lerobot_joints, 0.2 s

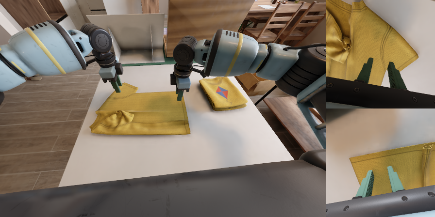R joints 122 26 -95 89 92 -86 -27, 552 -117 859, -1 0 -100, -100 2 1, 33. L joints 124 27 -94 75 94 -88 -43, 609 165 885, -1 -1 -100, 100 -2 -1, 35. Torso joints 354. Base. Head -6 54. Camera 204 -7 1245, 58 -6 -81, -10 -100 0
{"right_j1.pos": 122.0, "right_j2.pos": 26.4, "right_j3.pos": -94.9, "right_j4.pos": 88.5, "right_j5.pos": 91.7, "right_j6.pos": -86.0, "right_j7.pos": -27.1, "right_grip.pos": 30, "left_j1.pos": 124.3, "left_j2.pos": 26.8, "left_j3.pos": -94.5, "left_j4.pos": 75.2, "left_j5.pos": 94.2, "left_j6.pos": -88.0, "left_j7.pos": -42.8, "left_grip.pos": 32, "t1.pos": 354.1, "forward.pos": 0.0, "left.pos": 0.0, "turn_left.pos": 0.0, "pan.pos": -5.7, "tilt.pos": 54.3}

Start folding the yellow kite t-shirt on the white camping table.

{"right_j1.pos": 121.7, "right_j2.pos": 24.7, "right_j3.pos": -94.7, "right_j4.pos": 81.5, "right_j5.pos": 91.7, "right_j6.pos": -86.2, "right_j7.pos": -32.4, "right_grip.pos": 30, "left_j1.pos": 122.8, "left_j2.pos": 20.7, "left_j3.pos": -93.9, "left_j4.pos": 61.6, "left_j5.pos": 93.4, "left_j6.pos": -88.0, "left_j7.pos": -50.2, "left_grip.pos": 32, "t1.pos": 354.6, "forward.pos": 0.1, "left.pos": 0.0, "turn_left.pos": 0.0, "pan.pos": -5.7, "tilt.pos": 54.3}
